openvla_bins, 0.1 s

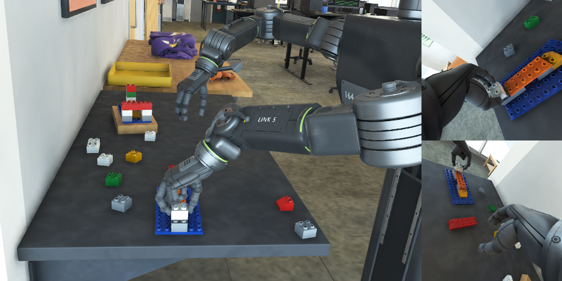R -49 -71 1098, -7 94 35, -71 20 -68, 51, tips 12 7 105, 20 71 105, 5 72 105, -8 34 55, -18 33 50. L -62 132 814, -7 94 35, 99 3 12, 27, tips 13 -20 104, 20 -59 105, 5 -59 105, -9 -36 47, -18 -36 43. Base. Camera 465, 7 -94 -35

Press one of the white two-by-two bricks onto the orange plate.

128 128 128 128 128 128 164 128 128 128 128 128 128 128 128 128 128 128 128 128 128 128 128 129 129 128 128 128 37 128 129 129 128 127 129 128 128 128 128 128 128 128 128 128 128 128 128
